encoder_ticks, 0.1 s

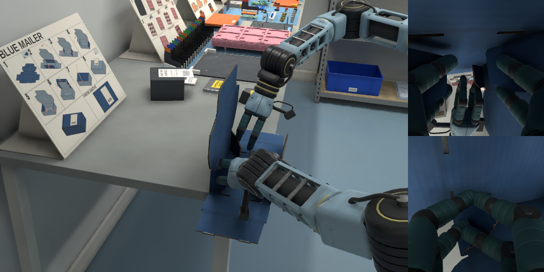R joints 95 45 -106 105 -96 55 154, 516 -104 43, 26 29 -92, -1 95 30, 0, tips 20 -6 131, 19 3 129, -19 -10 121, -19 -15 134. L joints 73 54 -94 105 -67 27 34, 497 50 40, 24 -79 -57, 97 19 15, 39, tips 18 28 132, 19 -27 131, -19 -35 131, -19 31 131. Torso joints 617. Base. Camera 401 902 592, 19 -86 -47, -97 -24 4
3125,2560,845,3247,955,2669,3802,0,20,-6,131,19,3,129,-19,-10,121,-19,-15,134,2875,2664,981,3245,1281,2353,2433,39,18,28,132,19,-27,131,-19,-35,131,-19,31,131,617,0,0,2048

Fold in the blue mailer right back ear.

3127,2544,844,3237,945,2673,3811,0,18,21,112,19,-31,103,-19,-28,107,-19,31,99,2865,2662,988,3239,1292,2357,2412,44,18,29,132,19,-31,131,-19,-27,131,-19,28,131,617,0,0,2048
